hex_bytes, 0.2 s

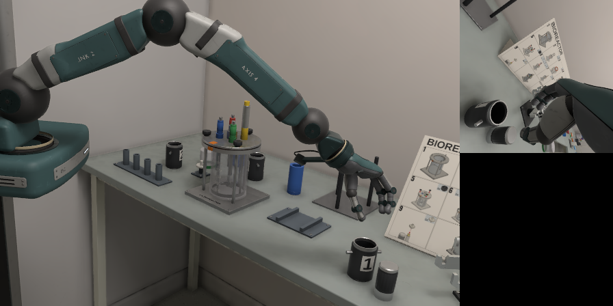R 340 425 930, 29 89 -35, 90 -12 43, 47, tips 15 16 124, 24 78 125, 6 78 125. Base. Camera 596, 2 32 95, 100 -7 0

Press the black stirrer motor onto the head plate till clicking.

74E80E9BD8D77FC798823800800800800800800800800800800800800
